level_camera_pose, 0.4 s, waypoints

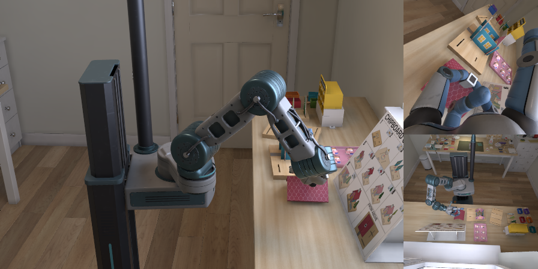R 328 765 1363, 7 57 82, 100 0 -9, 17, tips 0 -20 158, 126 0 136, 0 16 158, 24 0 98. Base. Camera 856, -1 42 91, 100 2 0
R582691591507557582600500491017t500500500i500500500m500500500r500500500 B500500500

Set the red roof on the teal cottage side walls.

R584668621507557582600499492004t500506498i499500500m500492496
